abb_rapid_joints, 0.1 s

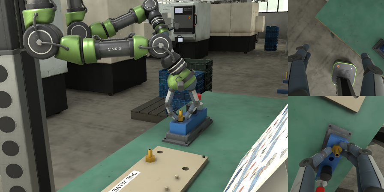R joints -4 -5 97 -7 -53 -169, 494 -203 84, -1 0 -100, -100 8 1, 18, tips 0 -19 145, 12 17 146, -12 17 147. L joints 12 -4 116 40 -94 84, 507 236 219, 37 7 -93, 8 -100 -4, 126, tips 0 75 145, 12 -74 147, -12 -74 147. Torso joints 831. Base. Camera 376 -1107 397, 0 97 -26, 100 -1 -3
T_ROB_R: MoveAbsJ [-3.7,-5.5,97.1,-6.5,-52.6,-169.3], vmax, fine, tool0;
T_ROB_R: g_MoveTo 18.3;
T_ROB_R: Set_thumb [0.0,-18.7,145.2];
T_ROB_R: Set_index [11.5,16.8,146.4];
T_ROB_R: Set_middle [-11.5,16.5,146.7];
T_ROB_L: MoveAbsJ [11.7,-4.0,116.0,40.1,-94.5,84.2], vmax, fine, tool0;
T_ROB_L: g_MoveTo 126.1;
T_ROB_L: Set_thumb [0.0,75.2,145.4];
T_ROB_L: Set_index [11.5,-74.1,146.5];
T_ROB_L: Set_middle [-11.5,-74.1,146.5];
Set_torso [831.5];
Set_base [0.0,0.0,0.0];

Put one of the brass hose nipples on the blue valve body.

T_ROB_R: MoveAbsJ [-3.9,-5.5,96.9,-7.9,-52.7,-167.2], vmax, fine, tool0;
T_ROB_R: g_MoveTo 3.3;
T_ROB_R: Set_thumb [0.0,-8.8,142.0];
T_ROB_R: Set_index [11.5,8.9,143.7];
T_ROB_R: Set_middle [-11.5,7.8,143.9];
Set_base [0.0,-0.2,0.0];
